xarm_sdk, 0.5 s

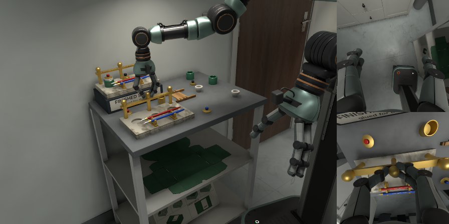R 597 -356 103, 0 0 -100, -99 -17 -1, 14, tips 0 -16 146, 12 14 146, -12 16 146. L 431 240 172, 42 0 -91, 0 -100 0, 126, tips 0 75 145, 12 -74 147, -12 -74 147. Base. Camera 782 636 534, -24 -85 -46, -95 30 -6
right.set_servo_cartesian([596.8, -355.8, 102.5, -179.7, 0.2, -80.1])
right.set_gripper_position(92)
right.move_thumb(0.0, -15.6, 145.5)
right.move_index(11.5, 14.3, 146.1)
right.move_middle(-11.5, 16.0, 146.4)
left.set_servo_cartesian([431.0, 240.2, 171.6, 179.9, -24.8, 0.0])
left.set_gripper_position(850)
left.move_thumb(0.0, 75.1, 145.4)
left.move_index(11.5, -74.1, 146.5)
left.move_middle(-11.5, -74.1, 146.5)
base.move(0.0, 0.0, 0.0)

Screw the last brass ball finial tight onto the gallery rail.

right.set_servo_cartesian([595.3, -355.2, 103.3, -179.7, 0.2, -84.6])
right.set_gripper_position(183)
right.move_thumb(0.0, -24.3, 145.0)
right.move_index(11.5, 22.3, 146.2)
right.move_middle(-11.5, 22.8, 146.5)
left.set_servo_cartesian([430.8, 240.7, 171.6, 179.8, -24.8, 0.0])
base.move(-0.1, 0.1, 0.0)
